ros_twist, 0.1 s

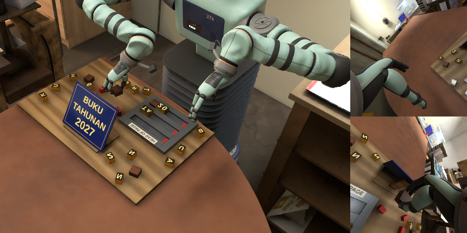R 483 -74 915, -13 -17 -98, 96 -28 -8, 25, tips 13 20 105, 18 57 105, 4 58 105. L 485 279 1070, 0 0 -100, -100 0 0, 81, tips 13 10 103, 18 -89 104, 3 -90 105. Base. Camera 1137 648 1771, -58 -41 -71, -64 76 9

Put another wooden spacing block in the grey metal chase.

right_twist: {linear: {x: -0.100, y: 0.133, z: -0.195}, angular: {x: 0.04, y: 0.06, z: 0.65}}
right_gripper: {position: 0.011}
right_thumb: {thumb_x: 0.000, thumb_y: 0.000, thumb_z: 0.000}
right_index: {index_x: 0.000, index_y: 0.000, index_z: 0.000}
right_middle: {middle_x: 0.000, middle_y: 0.000, middle_z: 0.000}
left_twist: {linear: {x: 0.000, y: 0.000, z: 0.000}, angular: {x: 0.00, y: 0.00, z: 0.00}}
left_gripper: {position: 0.081}
left_thumb: {thumb_x: 0.000, thumb_y: 0.000, thumb_z: 0.000}
left_index: {index_x: 0.000, index_y: 0.000, index_z: 0.000}
left_middle: {middle_x: 0.000, middle_y: 0.000, middle_z: 0.000}
cmd_vel: {linear: {x: 0.000, y: 0.000}, angular: {z: 0.00}}
